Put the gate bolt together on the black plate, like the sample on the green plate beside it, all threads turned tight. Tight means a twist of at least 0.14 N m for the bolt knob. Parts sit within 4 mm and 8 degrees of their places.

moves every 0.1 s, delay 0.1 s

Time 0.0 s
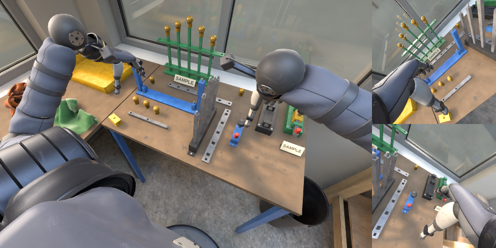C552 R549594332500600500560500580096t515488623i521606624m504606625r487607622l472604602e598562264 L450595367500600500440500420096t515512623i521394624m504394625r487393622l472396602e394597303 E536552

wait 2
Ri501500500r500489501l500498501
Ri502500500m501500500r500458494l502476507
Ri502500500m502500500r502437467l506446496
Rm502500500r503449447l507439468
Rr502477457l505461455
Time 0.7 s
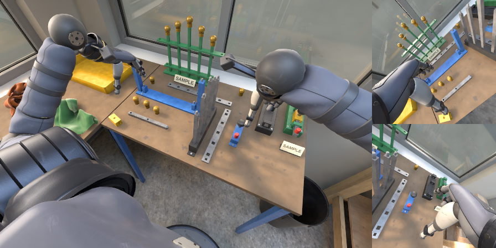C552 R549594332500600500560500580096t515488623i523605624m505606625r488562613l474577609e597562264 L450595367500600500440500420096t515512623i521394624m504394625r487393622l472396602e394597303 E536552

Rl501489465
Rl500500486
Rr500500498l501500496
R500497500r500500498l501500498 L500497500
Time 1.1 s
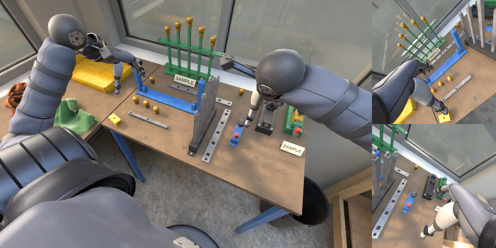C552 R549594332500600500560500580096t515488623i523606624m506606625r490539571l478538563e598562264 L450595367500600500440500420096t515512623i521394624m504394625r487393622l472396602e394597303 E536552

R500491500r500500498l501500498e500492500 L500491500e500492500
R500484500r500500498e500483500 L500484500e500483499
R500477499l500500499e500478500 L500477499e500478500
R500473499r500500498e500476500 L500473499e500476503
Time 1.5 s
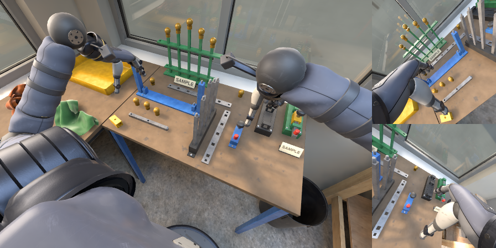C552 R549594332500600500560500580096t515488623i523606624m506606625r490539568l479538561e597562264 L450595367500600500440500420096t515512623i521394624m504394625r487393622l472396602e394597303 E536552

R500475500r500501499l500501499e500476500 L500474500e500477502
R500478500r500501499e500478500 L500478500e500478500
R500479500e500479500 L500480500e500479499
R500479500e500479500 L500479500e500479500
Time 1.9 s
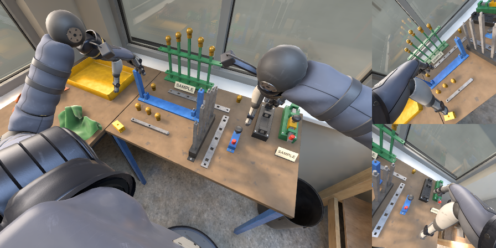C552 R549592332500600500560500580096t515488623i523606624m506606625r490540567l479539560e597562264 L450593367500600500440500420096t515512623i521394624m504394625r487393622l472396602e394596304 E536552

R500481499e500480500 L500480499e500480499
R500486499e501483499 L500485499e500483496
R500493500
hold
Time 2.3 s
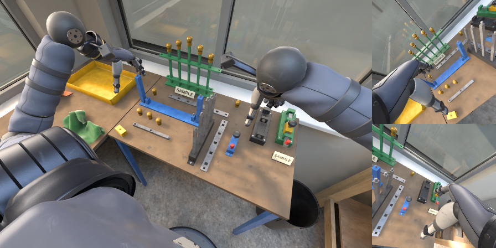C552 R549594332500600500560500580096t515488623i523606624m506606625r490540567l479539560e597562264 L450594367500600500440500420096t515512623i521394624m504394625r487393622l472396602e394597303 E536552

hold
hold
hold
hold
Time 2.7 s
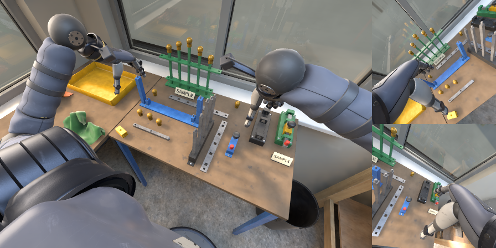C552 R549594332500600500560500580096t515488623i523606624m506606625r490540567l479539560e597562264 L450595367500600500440500420096t515512623i521394624m504394625r487393622l472396602e394597303 E536552

B501500504
B502500511
B503500519
L500500501 B504500527
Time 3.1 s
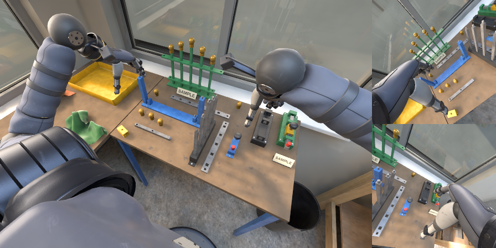C552 R549594332500600500560500580096t515488623i523606624m506606625r490540567l479539560e597562263 L450595367500600500440500420096t515512623i521394624m504394625r487393622l472396602e395597304 E536552

L499500500 B506500535
R499500500 B507500543
L499500500 B508500549
B509500555
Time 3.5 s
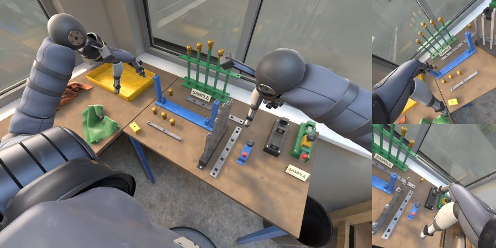C552 R549594332500600500560500580096t515488623i523606624m506606625r490540567l479539560e598562262 L450595367500600500440500420096t515512623i521394624m504394625r487393622l472396602e396597305 E536552

B510501561
B511501567
L499500499 B512501571
R499499500 B513501574
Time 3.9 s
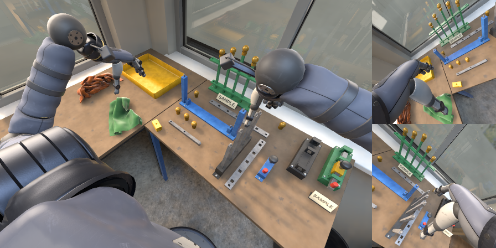C552 R549594332500600500560500580096t515488623i523606624m506606625r490540567l479539560e598562261 L450595367500600500440500420096t515512623i521394624m504394625r487393622l472396602e396597305 E536552

B513501577
B513501579
R499500500 L499499500 B514501581
B514501582
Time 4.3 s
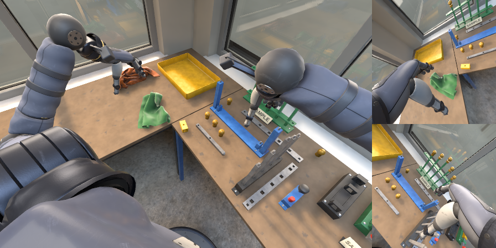C552 R549594332500600500560500580096t515488623i523606624m506606625r490540567l479539560e598562260 L450595367500600500440500420096t515512623i521394624m504394625r487393622l472396602e396597305 E536552

B514501582
B513501580
B513501578
B513501576
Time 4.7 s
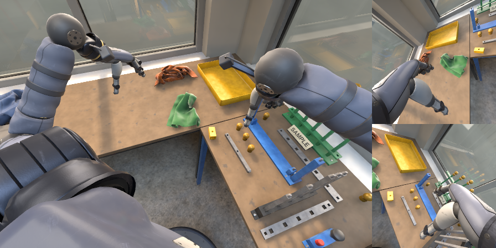C552 R548594332500600500560500580096t515488623i523606624m506606625r490540567l479539560e598562260 L449595367500600500440500420096t515512623i521394624m504394625r487393622l472396602e396597305 E536552

B512501573
B511501568
B511501563
R501499499 L501500499 B510501557
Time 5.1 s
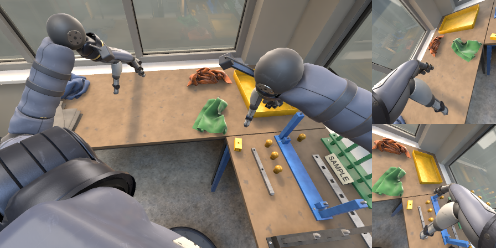C552 R549594332500600500560500580096t515488623i523606624m506606625r490540567l479539560e598562261 L449595367500600500440500420096t515512623i521394624m504394625r487393622l472396602e396597304 E536552

B509501551
R501500499 B507501545
B506501538
B505500530
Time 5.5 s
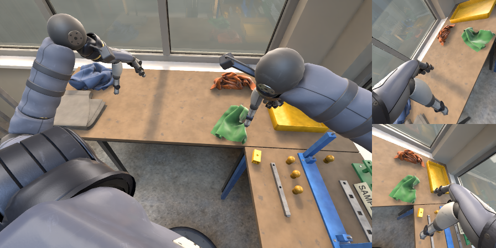C552 R549594332500600500560500580096t515488623i523606624m506606625r490540567l479539560e598562262 L450595367500600500440500420096t515512623i521394624m504394625r487393622l472396602e395597304 E536552

L501499500 B504500522
R502500499 B503500515
L502499500 B501500507
hold
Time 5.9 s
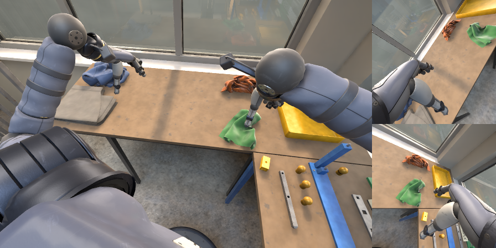C552 R549594332500600500560500580096t515488623i523606624m506606625r490540567l479539560e598562263 L450595367500600500440500420096t515512623i521394624m504394625r487393622l472396602e395597303 E536552

hold
L500500499
hold
hold
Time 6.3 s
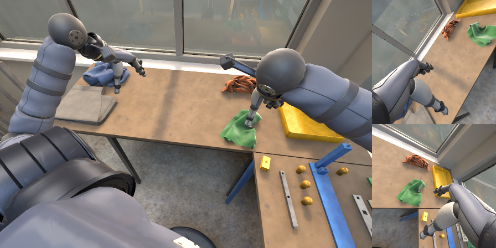C552 R549594332500600500560500580096t515488623i523606624m506606625r490540567l479539560e598562264 L450595367500600500440500420096t515512623i521394624m504394625r487393622l472396602e394597303 E536552

hold
hold
hold
E489500
E467501
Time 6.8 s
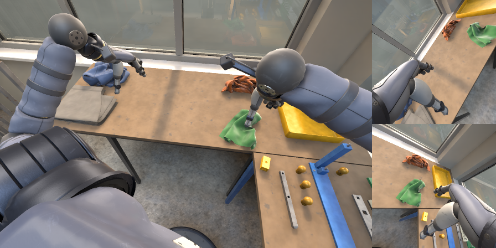C552 R549594332500600500559500580096t515488623i523606624m506606625r490540567l479539560e597562264 L450595367500600500441500420096t515512623i521394624m504394625r487393622l472396602e394597303 E536552

E436502
E404503
E378504
E358504
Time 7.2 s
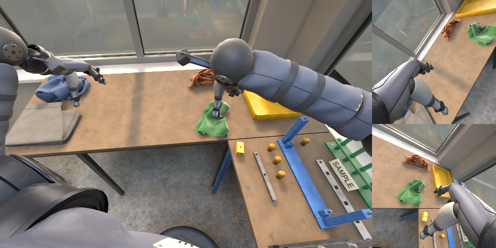C552 R517594343500600500534500594096t515488623i523606624m506606625r490540567l479539560e583562292 L412595348500600500466500406096t515512623i521394624m504394625r487393622l472396602e377597270 E519552

E348504
E348504
E358504
E378504
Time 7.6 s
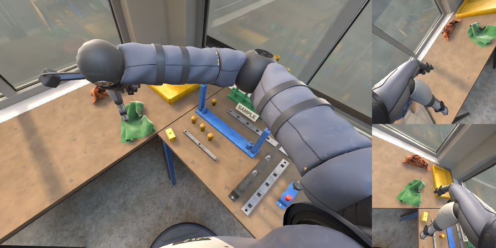C553 R444593332500600500470500595096t515488623i523606624m506606625r490540567l479539560e528562331 L358594272500600500530500405096t515512623i521394624m504394625r487393622l472396602e378596189 E482553

E405503
E438502
hold
hold
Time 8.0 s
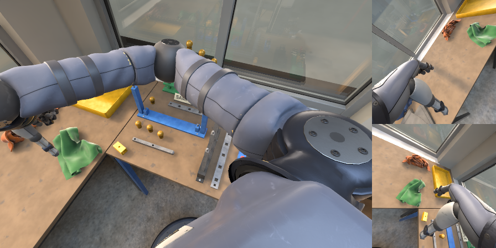C554 R409593303500600500435500576096t515488623i523606624m506606625r490540567l479539560e486561336 L353594215500600500565500424096t515512623i521394624m504394625r487393622l472396602e403596146 E459554

hold
hold
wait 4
R500503500498502500500
R500507501496505499500e500501500
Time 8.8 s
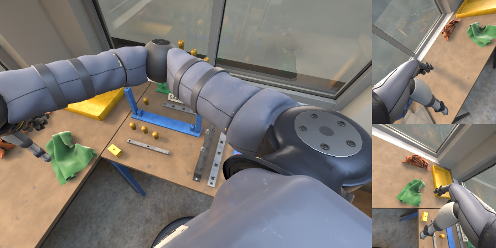C554 R407593301500600500433500574096t515488623i523606624m506606625r490540567l479539560e483561335 L353594211500600500567500426096t515512623i521394624m504394625r487393622l472396602e405596144 E458554

R500512501494508498500e500500500
R500516501491511498500e500500500
R500520501489514498500e500501500
R500523503487518497500e502503501
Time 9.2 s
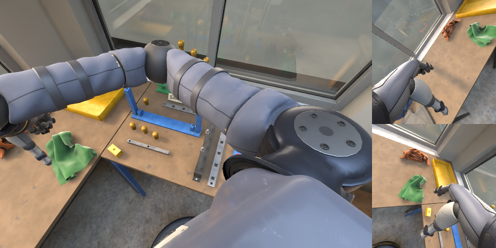C554 R407598301502600490442509581096t515488623i523606624m506606625r490540567l479539560e483562335 L353594211500600500567500426096t515512623i521394624m504394625r487393622l472396602e405596144 E458554

R501526504485522496500e501504500
R502528504484527496500e501505500
R503530505484531495500e501505500
R503531507484534494500e501504500
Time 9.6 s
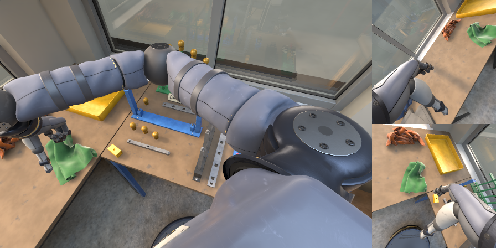C554 R407609301500595468472530591096t515488623i523606624m506606625r490540567l479539560e484564335 L353594211500600500567500426096t515512623i521394624m504394625r487393622l472396602e405596144 E458554

R503532508484538493500e500505499
R504533510485542492500e499503499
R505532512487545491500e500505499
R506531514488548490500e502506500
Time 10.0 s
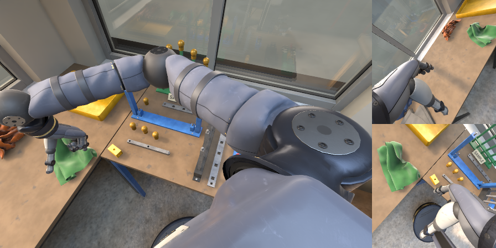C554 R408623304485585450528552581096t515488623i523606624m506606625r490540567l479539560e484566335 L353594211500600500567500426096t515512623i521394624m504394625r487393622l472396602e405596144 E458554

R506530515489550489500e502504500
R506528518490551488500e501505500
R507526520492552487500e501505500
R508525521493553485500e500505499
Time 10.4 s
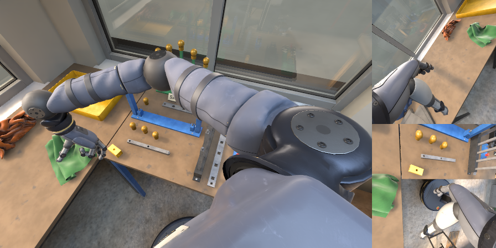C554 R409636311462582456581552528096t515488623i523606624m506606625r490540567l479539560e484568335 L353594211500600500567500426096t515512623i521394624m504394625r487393622l472396602e405596144 E458554

R508522521493553484500e501506499
R507520521494552484500e501506499
R506517522495550484500e502505499
R505514522495548485500e502505500
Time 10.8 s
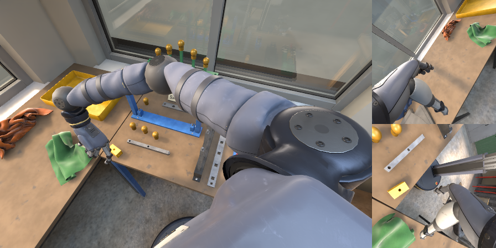C554 R413647321457589482583531453096t515488623i523606624m506606625r490540567l479539560e484571334 L353594211500600500567500426096t515512623i521394624m504394625r487393622l472396602e405596144 E458554

R505511521495546485500e502504500
R504509521495543486500e502504500
R503507520495540488500e502504502
R502506519495536489500e502504500
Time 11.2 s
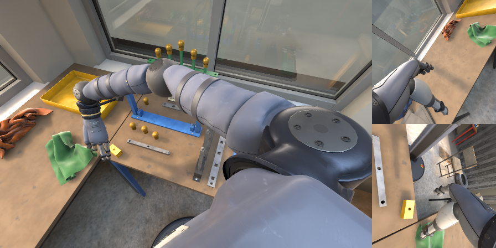C554 R415652331473596501536511407096t515488623i523606624m506606625r490540567l479539560e485573334 L353594211500600500567500426096t515512623i521394624m504394625r487393622l472396602e405596144 E458554

R501503518495532490500e501503500
R500502515495528492500e501503501
R500501513496524493500e502502501
R500500511496519495500e501501501
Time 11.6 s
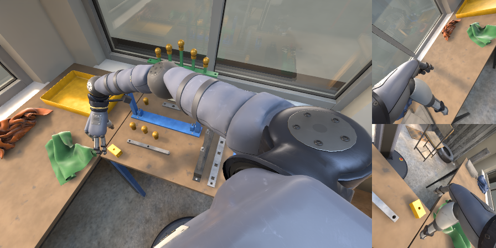C554 R416654339489599502487501401096t515488623i523606624m506606625r490540567l479539560e485574334 L353594211500600500567500426096t515512623i521394624m504394625r487393622l472396602e405596144 E458554

R499500509497514497500
R499499506499509498500
R500499503499505498500
hold
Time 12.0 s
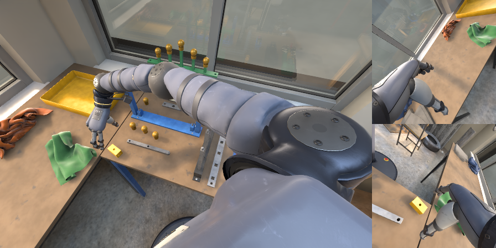C554 R416654343496600500465498407096t515488623i523606624m506606625r490540567l479539560e486575334 L353594211500600500567500426096t515512623i521394624m504394625r487393622l472396602e405596144 E458554

R500500500500500500500
hold
R500500500
R500501499t500505501i500491501m500494500
R500503497500502500500t500512501i500485501m500488500
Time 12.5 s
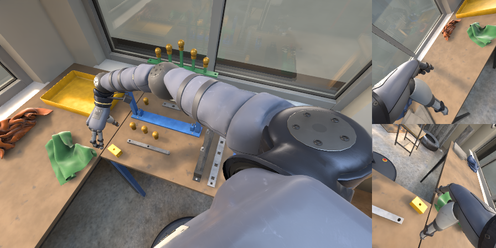C554 R416654343497600499463498407096t515488623i523606624m506606625r490540567l479539560e486575334 L353594211500600500567500426096t515512623i521394624m504394625r487393622l472396602e405596144 E458554

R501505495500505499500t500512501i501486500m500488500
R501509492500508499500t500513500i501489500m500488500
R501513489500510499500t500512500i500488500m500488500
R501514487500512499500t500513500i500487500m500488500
